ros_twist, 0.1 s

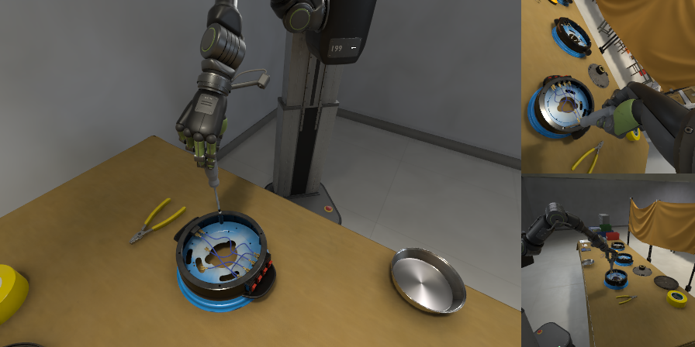R 487 -452 260, -2 -14 -99, 92 -38 4, 18, tips 18 32 113, 25 65 113, 9 66 114, -12 41 61, -26 46 51. Camera 909 -435 579, -73 16 -66, 20 98 2

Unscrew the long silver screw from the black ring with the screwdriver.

twist: {linear: {x: -0.001, y: -0.006, z: -0.001}, angular: {x: -0.07, y: -0.02, z: -1.40}}
gripper: {position: 0.003}
thumb: {thumb_x: 0.000, thumb_y: 0.000, thumb_z: 0.000}
index: {index_x: 0.000, index_y: 0.000, index_z: 0.000}
middle: {middle_x: 0.000, middle_y: 0.000, middle_z: 0.000}
ring: {ring_x: 0.000, ring_y: 0.000, ring_z: 0.000}
little: {little_x: 0.000, little_y: 0.000, little_z: 0.000}
